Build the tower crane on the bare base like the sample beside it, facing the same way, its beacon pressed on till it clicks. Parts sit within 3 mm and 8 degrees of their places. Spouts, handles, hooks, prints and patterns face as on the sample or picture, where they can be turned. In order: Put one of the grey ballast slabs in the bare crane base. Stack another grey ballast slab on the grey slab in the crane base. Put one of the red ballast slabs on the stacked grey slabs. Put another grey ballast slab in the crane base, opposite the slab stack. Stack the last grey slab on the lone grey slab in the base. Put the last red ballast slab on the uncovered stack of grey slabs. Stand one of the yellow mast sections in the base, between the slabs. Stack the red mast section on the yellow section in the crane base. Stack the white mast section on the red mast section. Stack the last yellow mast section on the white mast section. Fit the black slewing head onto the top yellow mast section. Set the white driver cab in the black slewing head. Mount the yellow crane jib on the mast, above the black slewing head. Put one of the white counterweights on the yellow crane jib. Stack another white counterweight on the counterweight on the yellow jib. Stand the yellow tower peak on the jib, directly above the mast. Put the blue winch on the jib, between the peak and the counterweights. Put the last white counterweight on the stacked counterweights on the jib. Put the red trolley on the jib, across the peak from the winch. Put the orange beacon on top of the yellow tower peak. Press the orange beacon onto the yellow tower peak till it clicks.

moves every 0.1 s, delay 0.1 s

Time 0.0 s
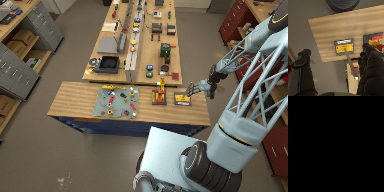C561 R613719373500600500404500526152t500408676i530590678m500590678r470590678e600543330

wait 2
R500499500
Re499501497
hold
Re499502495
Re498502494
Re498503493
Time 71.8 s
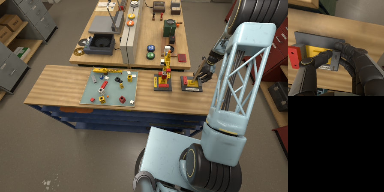C561 R616712408496600499600504506023t500477675i530503675m500523678r470520678e580553346

R500502499
hold
hold
Rt500506498m500494498r500496499
Rt500501500m500500501r500500501
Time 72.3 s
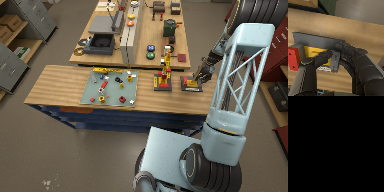C561 R616713408496600499600504506023t500477675i530503675m500523677r470520678e580553346

Rt500499500i500501500m500501500r500501500
Rm500501500r500501500
Rt500499499i500502500m500501499r500501499
Rt500499500i500502500m500501500r500501500
Rt500495500i500506501m500505500r500505500
Rt500491500i500514502m500509500r500508500
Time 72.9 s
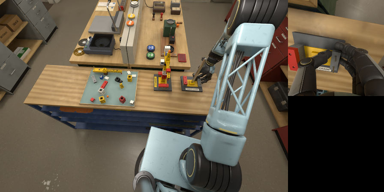C561 R616713408496600499600504506027t500475675i530504675m500525678r470522678e581553346

Rt500489500i500518502m500507500r500506500
Rt500490501i500519502m500503500r500504500
Rt500492501m500499501
R499500500i500508501m500497500
R499496500t500493501m500497500
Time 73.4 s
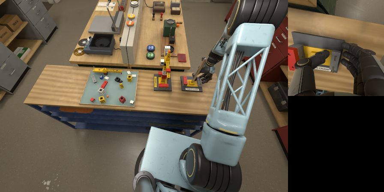C561 R617713408496600499600504505042t500467675i530526677m500532678r470529678e581554346

R499489500
R500480504
R503474512t500498501
R506468524t500504500
R506461536t500507500
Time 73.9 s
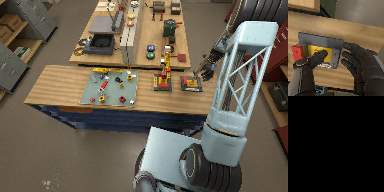C561 R618704412496600499600504505045t500461676i530528678m500529678r470529678e579550344

R504455543t500503500i500499500m500498500r500499500
R501454546t500504500
R495454547t500501500i500500501m500499500r500499500
R489455547500499500500t500506499i500498500m500498500r500498500
R480456544t500501500i500499500m500499500r500499500
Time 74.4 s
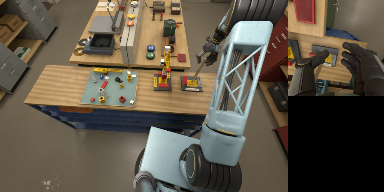C561 R617679436496600499600504506038t500467676i530528678m500528678r470528678e575552347

R471458540500499500500t500502500
R460463533501498500500t500507498i500496499m500496499r500496499
R450469525501498500500t500502500i500501500m500501500r500501500
R442476515500497500500i500501500m500501500r500501500
R437483507500496499500
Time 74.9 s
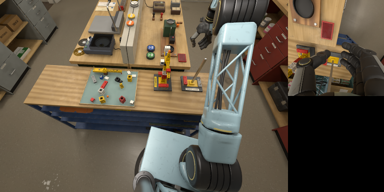C561 R597659454496600499600504509031t500472675i530526678m500526678r470526677e564553349

R435489500500496499500
R434492494500496500500
R435496491500496500500
R435499489500496500500
R434501487500496500500
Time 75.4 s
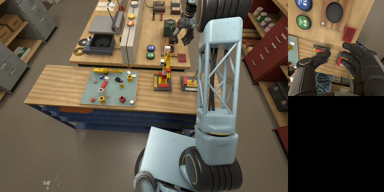C561 R561654452497600499599503517033t500471676i530527678m500527678r470527678e546546343

R435502485500496500500
R437504484500496500500
R437506483500496500500
R437507482500496500500
R437507482500496500500
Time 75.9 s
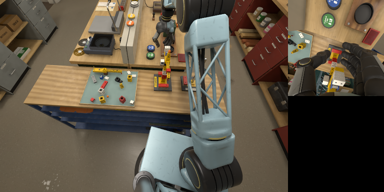C561 R529656444498600499597502523033t500471676i530527678m500527678r470527678e534542338

R437508481500496500500
R437510481500496500500
R438511480500496500500
R439512480500496500500
R439513480501497500500
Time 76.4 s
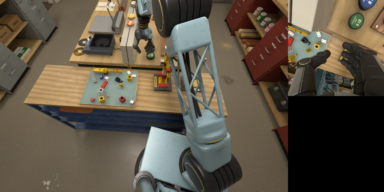C561 R491662433499600499595501531033t500471676i530527678m500527678r470527678e515543331

R439514480501497500500
R439516479500496500500
R439517480500496500500
R440518481500496500500
R440520481500496500500
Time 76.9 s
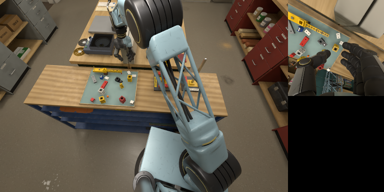C561 R461670423500600499593501537033t500471676i530527678m500527678r470527678e502547328

R441522481501496501500
R442524482501496501500
R443526482500496500500
R443529483500497500500
R444531484501497501500
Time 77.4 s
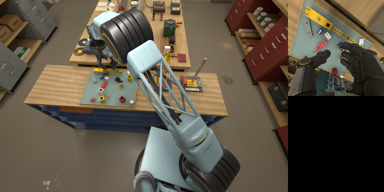C561 R425684412500600499589500545033t500471676i530527678m500527678r470527678e481564327

R446533485501498501500
R450535487
R455537490500499500500
R466531492
R480522495
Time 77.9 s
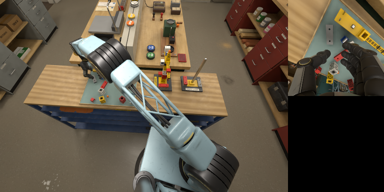C561 R398703405501600499588499547033t500471676i530527678m500527678r470527678e467588326

R490512498
hold
hold
hold
hold
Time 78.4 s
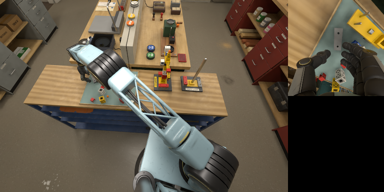C561 R393708404500600500588500547033t500471676i530527678m500527678r470527678e465591326

hold
hold
R501499501
hold
R501500500
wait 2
